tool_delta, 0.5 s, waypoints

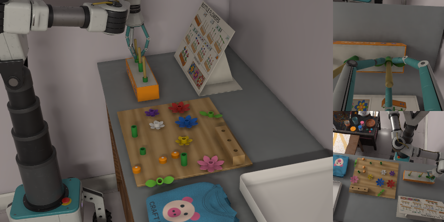R -173 811 1841, -2 100 1, 26 0 97, 20, tips 0 -15 199, 14 9 199, -14 9 199. Base. Camera 1709, -3 52 86, 100 5 0

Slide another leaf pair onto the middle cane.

R494494401500500497522t500488500i510505500m491505500 B500500500
